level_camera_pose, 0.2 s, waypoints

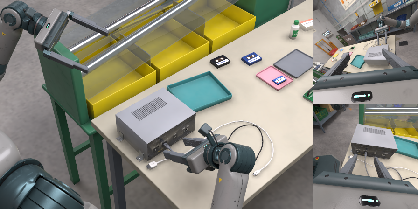R 59 954 797, -52 59 62, 77 0 64, 66. L -188 756 1013, 91 30 -28, -38 35 -86, 128. Camera 1022, 0 70 72, 100 0 0
R515738449448559562577500564066 L453689503591530472462535414128

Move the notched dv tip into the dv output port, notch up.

R521729442448559562576500564077
